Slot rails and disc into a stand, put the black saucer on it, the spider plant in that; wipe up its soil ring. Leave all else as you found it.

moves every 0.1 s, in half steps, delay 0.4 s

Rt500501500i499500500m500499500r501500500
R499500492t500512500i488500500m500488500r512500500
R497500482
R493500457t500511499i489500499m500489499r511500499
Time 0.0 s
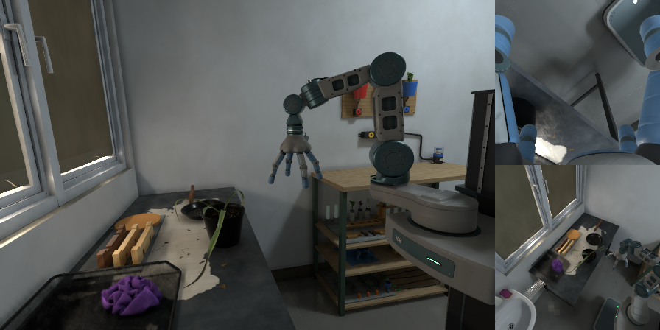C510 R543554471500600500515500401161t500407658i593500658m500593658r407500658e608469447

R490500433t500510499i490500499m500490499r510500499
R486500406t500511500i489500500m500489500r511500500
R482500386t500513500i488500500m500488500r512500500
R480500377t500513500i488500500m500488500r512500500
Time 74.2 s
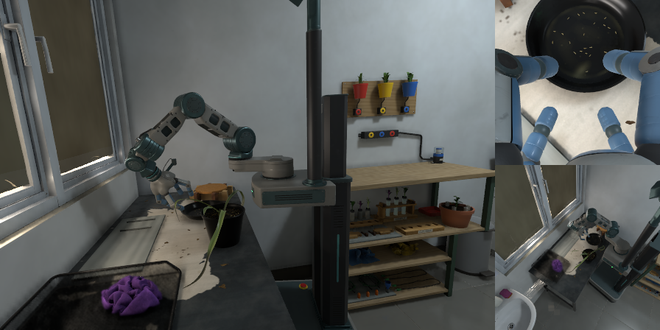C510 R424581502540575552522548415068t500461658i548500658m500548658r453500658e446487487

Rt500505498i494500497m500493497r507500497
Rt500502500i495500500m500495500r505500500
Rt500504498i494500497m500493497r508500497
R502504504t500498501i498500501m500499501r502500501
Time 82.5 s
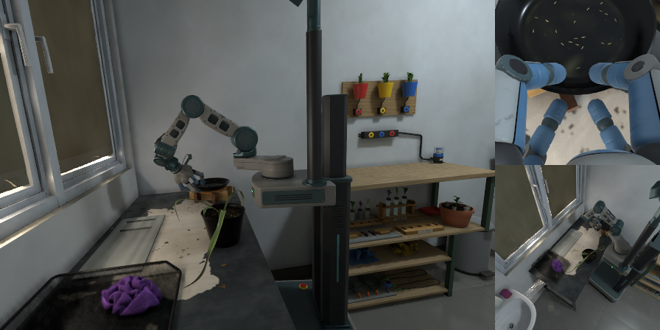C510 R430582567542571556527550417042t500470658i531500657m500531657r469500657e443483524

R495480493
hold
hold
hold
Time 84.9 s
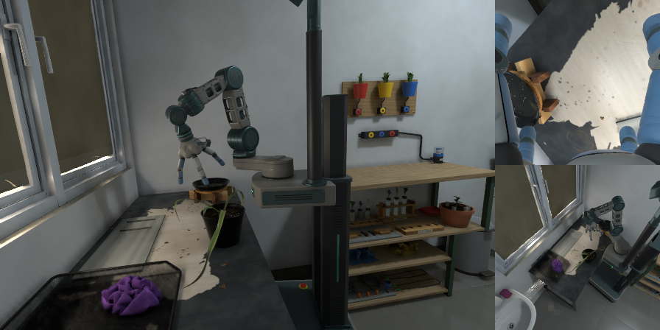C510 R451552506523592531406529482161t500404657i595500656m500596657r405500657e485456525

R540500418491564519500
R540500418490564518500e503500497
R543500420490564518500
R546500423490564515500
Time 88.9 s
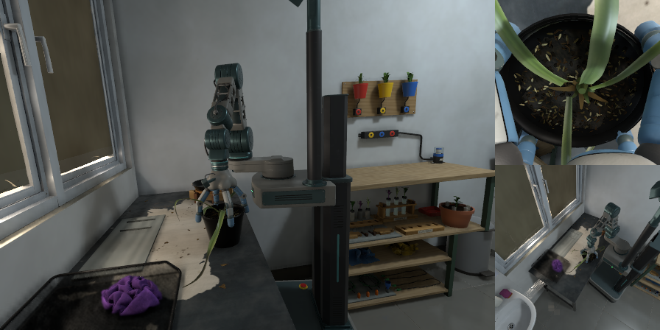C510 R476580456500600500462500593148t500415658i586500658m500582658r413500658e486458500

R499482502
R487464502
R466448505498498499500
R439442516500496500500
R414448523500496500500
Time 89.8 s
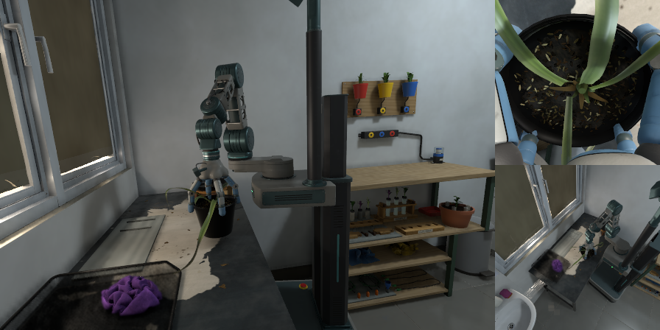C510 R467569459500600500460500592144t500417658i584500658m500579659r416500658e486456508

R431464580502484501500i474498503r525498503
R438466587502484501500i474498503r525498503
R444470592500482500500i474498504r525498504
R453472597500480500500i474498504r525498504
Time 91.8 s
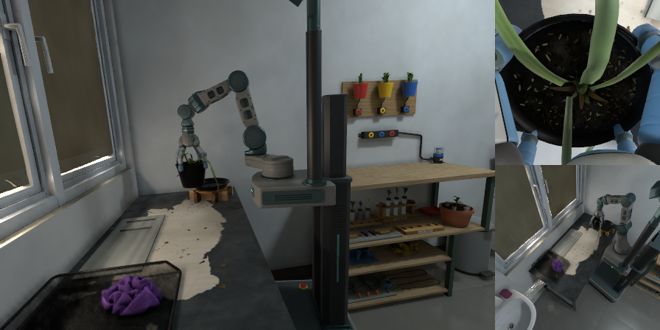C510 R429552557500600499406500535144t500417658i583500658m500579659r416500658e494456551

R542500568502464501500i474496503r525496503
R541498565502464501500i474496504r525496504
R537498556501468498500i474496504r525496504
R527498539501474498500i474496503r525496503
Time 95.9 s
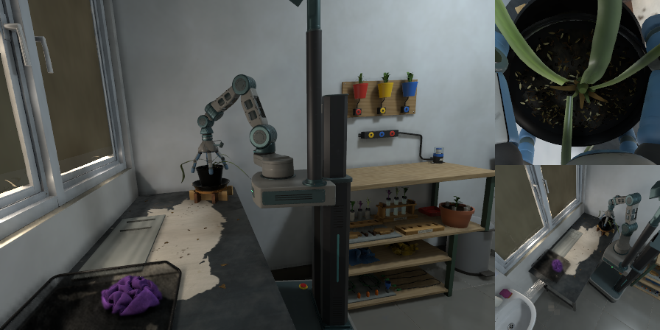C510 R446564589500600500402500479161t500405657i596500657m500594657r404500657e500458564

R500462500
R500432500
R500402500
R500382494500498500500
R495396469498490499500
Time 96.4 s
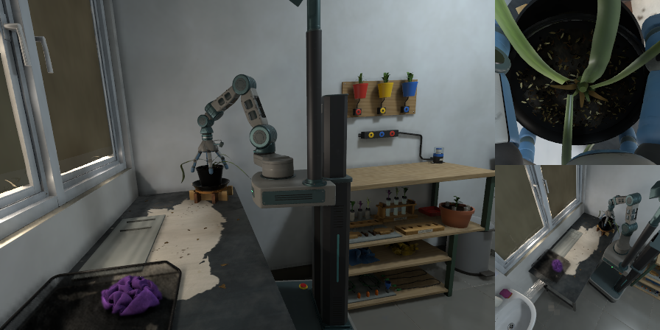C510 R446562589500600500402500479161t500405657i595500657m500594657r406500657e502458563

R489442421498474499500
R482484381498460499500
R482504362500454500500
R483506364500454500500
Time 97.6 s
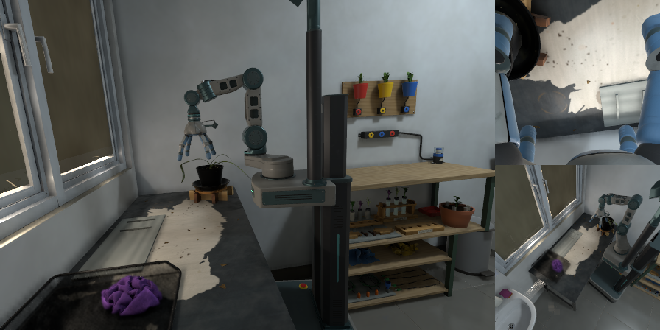C510 R440537539500600501430500428161t500405657i595500657m500594657r405500657e509454549

R488500365498454499500
R486500363499456502500
R488500365499456502500e441512430
R488500365497454500500
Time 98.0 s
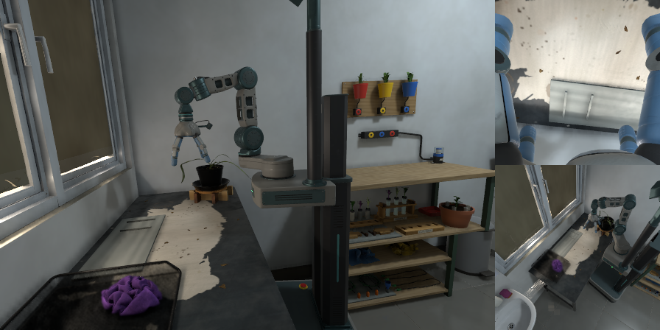C510 R437537510500600501457500410161t500405657i595500657m500594657r405500657e499454542

R488500368497454500500
R486500363499456502500
R487502362500456500500
R486500363499456502500
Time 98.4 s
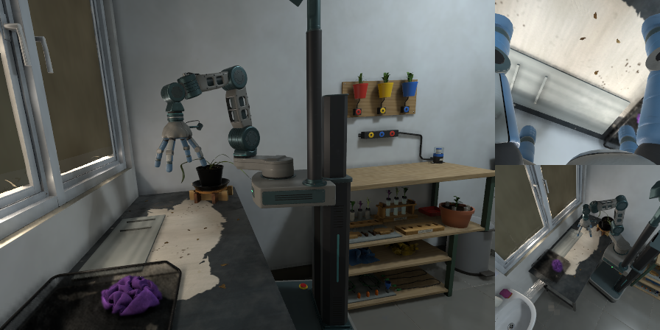C510 R434537481500600501489501401161t500405657i595500657m500594657r405500657e487456528

R486500366499456502500
R486504366499456502500
R486512366499456502500
R487530372499458502500
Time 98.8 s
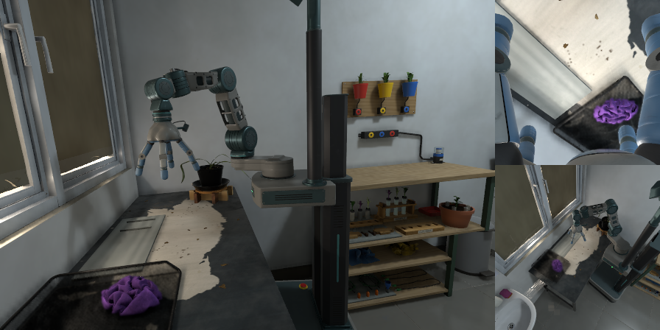C510 R431537449501600501526501403161t500405657i595500657m500594657r405500657e474462502

R489558385499462502500
R489586400499466502500
R488602413497470500500
R490604423497476500500
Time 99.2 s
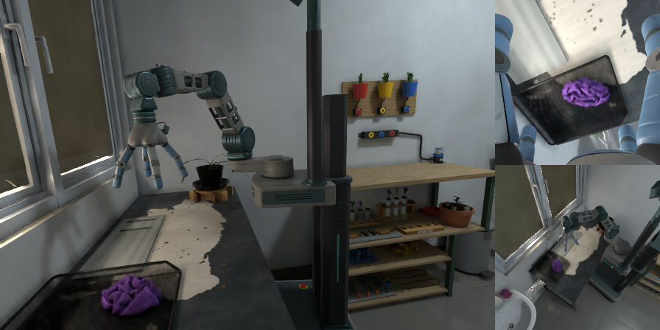C510 R428539421500600501556500417161t500405657i595500657m500594657r405500657e467471478

R491594434499480502500e490568438
R494574449497484503500e492558451
R495548466497488503500e496540470
R494526482
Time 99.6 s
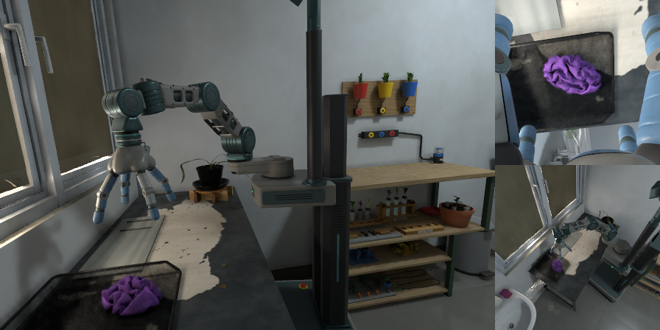C510 R427554402501600501573500431161t500405657i595500657m500594657r405500657e463481463

R497512495499498502500
hold
hold
R500498500
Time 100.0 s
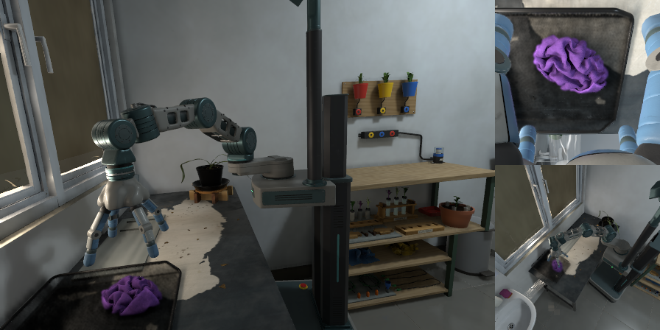C510 R425570391500600501581500441161t500405657i595500657m500594657r405500657e461494452

hold
R500500500t500506500i494500500m500494500r506500500
R500510500t500513500i487500500m500487500r513500500
R498520496t500512500r513500500
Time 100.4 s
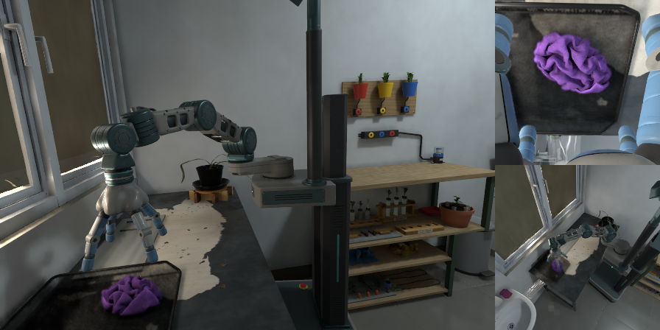C510 R425572390500600500581500442161t500405657i595500657m500594657r405500657e461495451

R498538490t500511500i488500500m500489500r512500500
R499552486t500512500i488500500m500489500r512500500
R497560485t500512500i488500500m500488500r512500500
R497560485t500511500i488500500m500489500r512500500
R499556489t500511500i488500500m500489500r512500500
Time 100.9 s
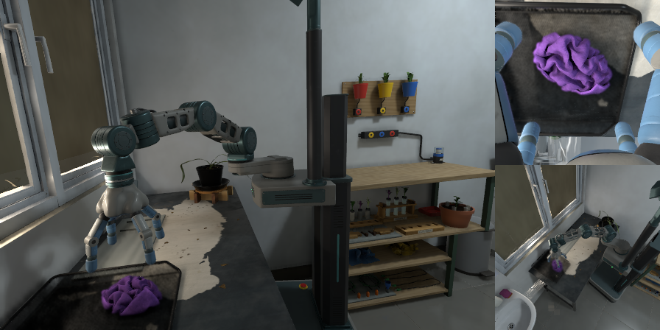C510 R425573389500600500581500442149t500416658i584500658m500584658r416500658e461496451

R498550493t500512500i488500500m500489500r512500500
R498548499t500512500i488500500m500489500r512500500
R500546500t500505500i495500500m500489500r505500500
R501538498t500504500i495500500m500495500r505500500
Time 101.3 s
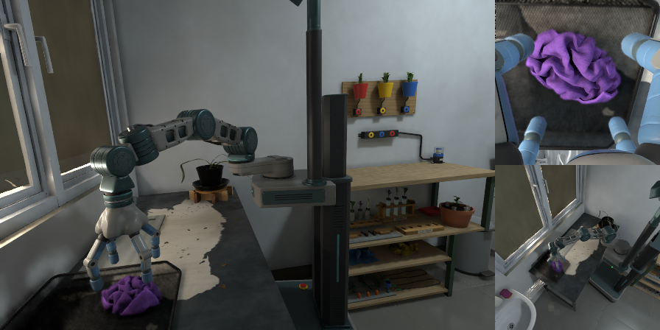C510 R424585386500600500581500442122t500430658i571500657m500571658r430500658e460503446

R500528500i496500500m500496500r503500500
R500516500t500506499i491500499m500493499r509500499
R499506502t500513498i482500497m500483497r518500497
Rt500515497i479500496m500479496r522500496
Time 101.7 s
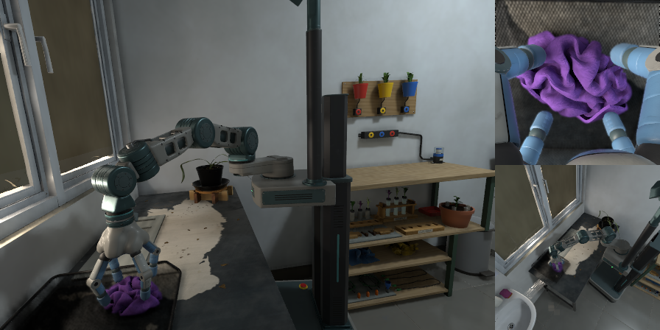C510 R424596385500600500581500442097t500443658i558500658m500559658r442500658e460509444

Rt500511499i486500498m500486498r514500498
Rt500506500
Rt500503501i499500501m500498501r501500501
Rt500508499i492500499m500491499r508500499
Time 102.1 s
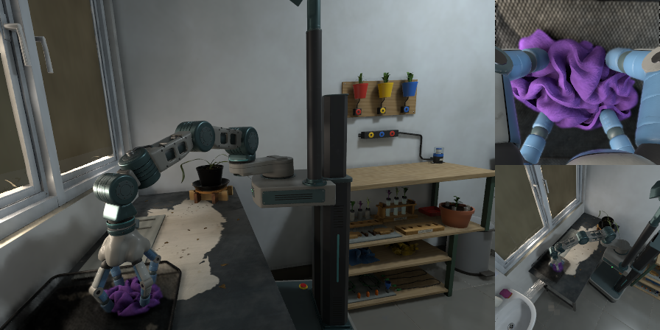C510 R424600385500600500581500442083t500449657i550500657m500551657r450500657e460511444

Rt500515496i480500494m500480494r520500494
Rt500520493i472500489m500472489r528500489
Rt500518493i475500489m500476489r524500489
Rt500513496i481500492m500481492r517500493
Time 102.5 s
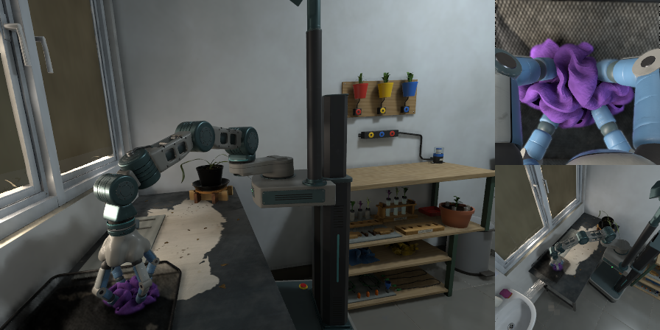C510 R424600385500600500581500442057t500461656i537500655m500537655r464500655e460511444

Rt500510497i482500492m500482492r515500493
R500494500t500510497m500481492r516500493
R500482500t500511497i481500491m500480491r517500492
R500462500t500511496i480500490m500480490
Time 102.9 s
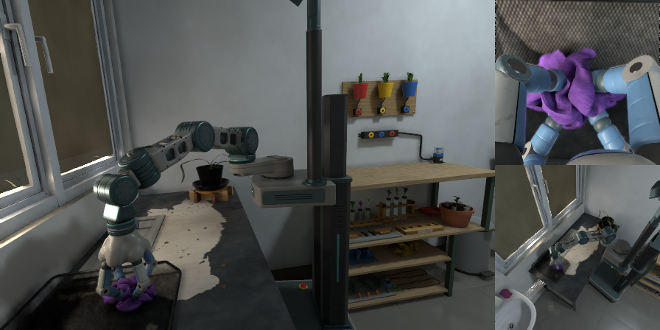C510 R424600385500600500581500442025t500478651i521500651m500522651r481500650e460511444

R500436500t500512495i479500489m500479489r518500490
R499414507500502500500i478500488m500478488r519500489e503458518
R495398524500508500500
R487410555501520498500t500512494
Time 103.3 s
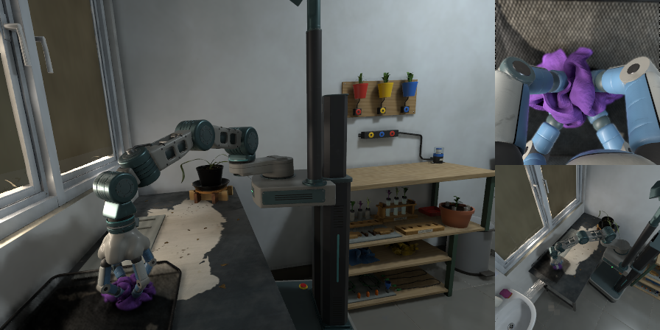C510 R424597385500600500581500442023t500480653i521500653m500522653r482500652e460510444

R478452592501532498500r519500490
R473490617501542498500t500512495
R469504630498546499500m500477488
R471506628498546499500i478500488r520500489
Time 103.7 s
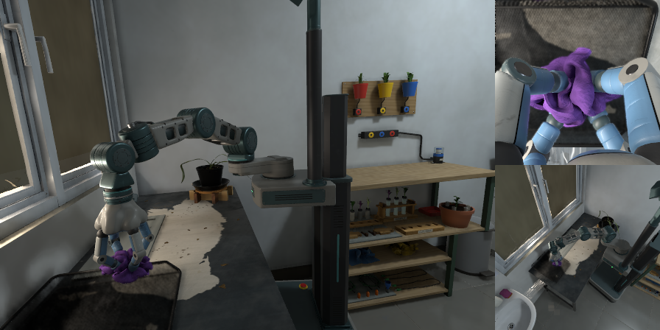C510 R423579388499600499579500438022t500480653i520500653m500521653r482500652e460501448

R471506628501546498500t500512495
R472504627501546498500t500512494i478500488m500476487r521500488
R472502627501546498500t500512494e493474587
R471500628501546498500t500512494i478500487m500475486e495478585
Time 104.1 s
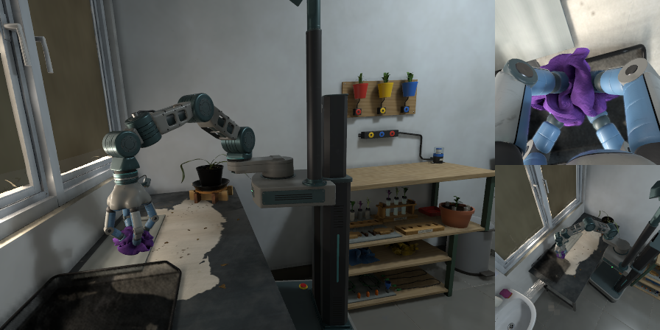C510 R418576413499600499557500418021t500482653i519500653m500522654r482500653e458488466

R469500627501546498500e496478581
R471500625501546498500t500512494e496482578
R471500625500546500500r521500488
R471500628500546500500i478500487
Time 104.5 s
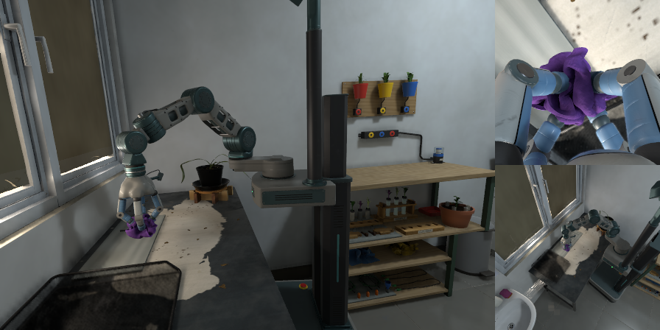C510 R412577439500600500528500404020t500482653i518500653m500522654r483500653e456480485

R469500627501546498500
R469500627503546500500
R471500628503546500500m500474486
R471500628500546500500
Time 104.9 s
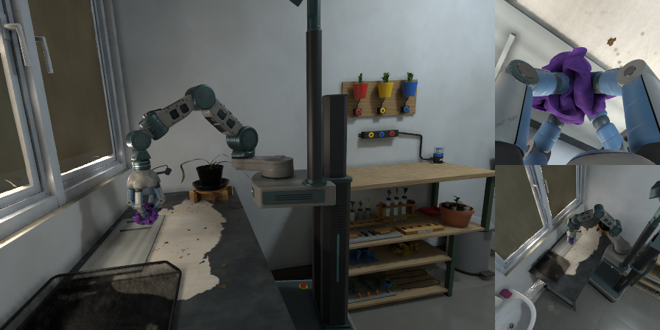C510 R406577466500600499495499400020t500483653i518500653m500522654r484500653e456476502

R471500628500546500500t500512494
R471500625500546500500
R471500625503546500500
R471504625503546500500m500474485r521500487
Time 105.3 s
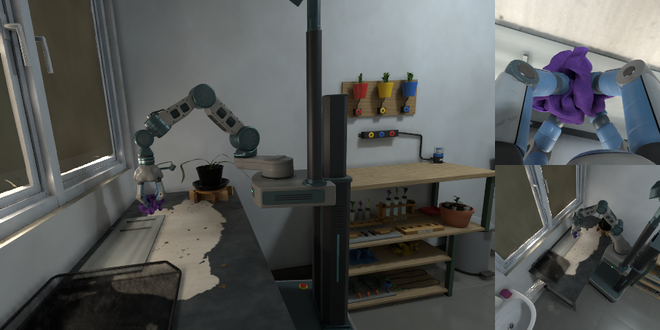C510 R399577496500600500459500409019t500483653i517500653m500522655r484500653e455473520

R471512625500546500500
R471520625500546500500
R472530624502546501500e480538562
R475544608502540501500e478544555
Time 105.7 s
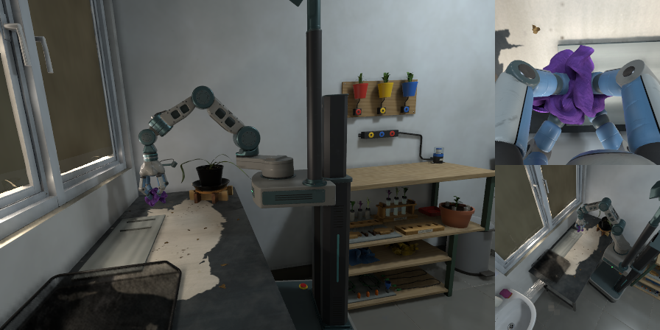C510 R393578523500600500432500427019t500484653i517500653m500522655r484500653e453474533

R483564583502530501500
R489574549500520500500
R494566519
R497550503
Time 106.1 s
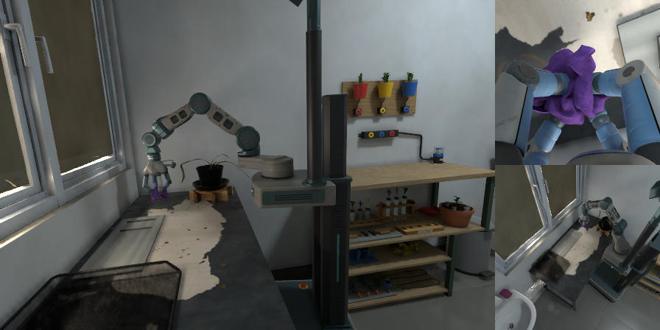C510 R387584548500600500413500451018t500484652i517500653m500521655r484500653e448482546

R498534499
R500522497
hold
hold
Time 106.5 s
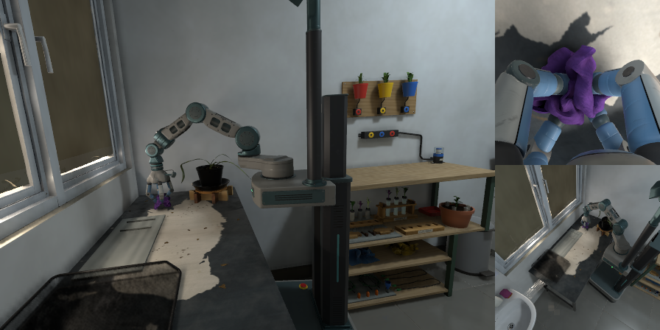C510 R386596555501600500409501459018t500484652i517500653m500521655r484500653e444489549

R500500500
hold
R503500503
R524502515
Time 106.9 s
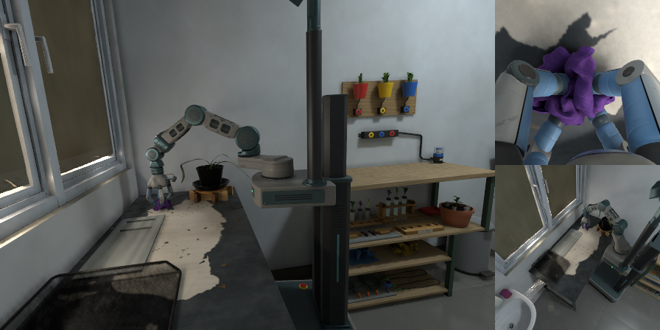C510 R385600555500600500409500458018t500484652i517500653m500521655r484500653e442491549

R548504531
R553504552
R540502564500502500500
R513504570
R492504573
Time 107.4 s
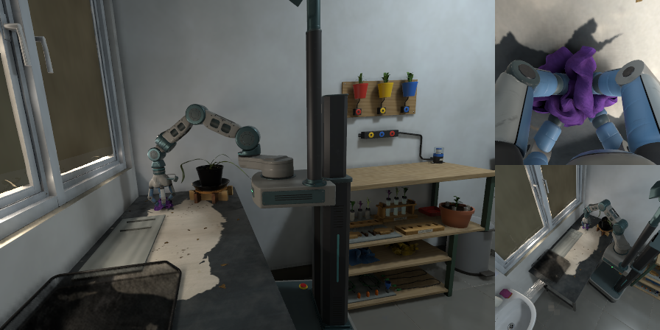C510 R390601558500600500409500458018t500484652i517500653m500521655r484500653e445489551

R469504566
R450504555
R434506536
R426506515
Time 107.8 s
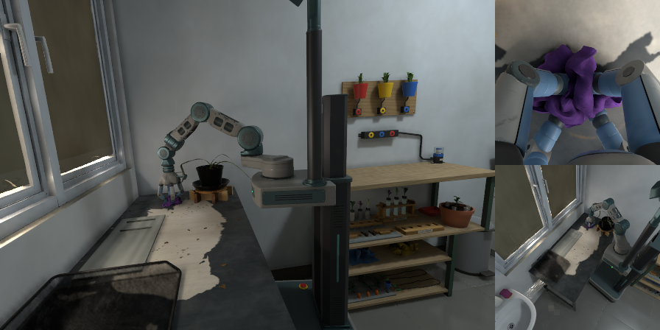C510 R395601570500600500409500458018t500484652i517500653m500521655r484500653e448488558

R425506488
R430506468
R445506447
R461508432
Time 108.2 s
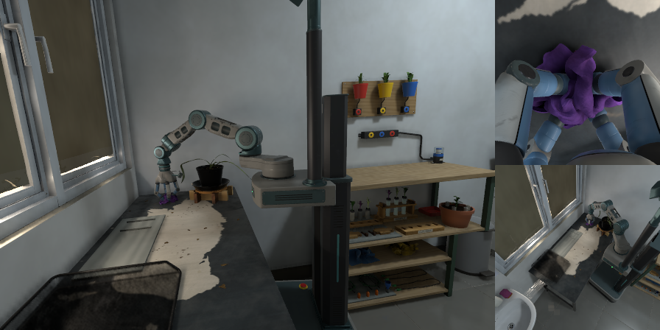C510 R382601580500600500409500459018t500484652i517500653m500521655r484500653e442500562

R483506422
R506506420
R530506428
R550506440
